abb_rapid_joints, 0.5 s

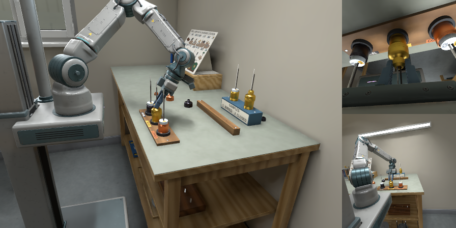R joints -36 45 -59 116 30 74 -35, 394 -54 99, -50 7 -87, -13 -99 0, 24. Torso joints 551. Base. Camera 216 -931 432, 25 89 -39, 97 -26 2
MoveAbsJ [-35.6,44.9,-58.7,115.7,30.0,73.9,-34.7], vmax, fine, tool0;
g_MoveTo 24.4;
Set_torso [551.4];
Set_base [0.0,0.0,0.0];

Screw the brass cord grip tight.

MoveAbsJ [-33.8,44.9,-59.3,116.2,33.3,75.6,-29.7], vmax, fine, tool0;
g_MoveTo 34.4;
Set_torso [550.5];
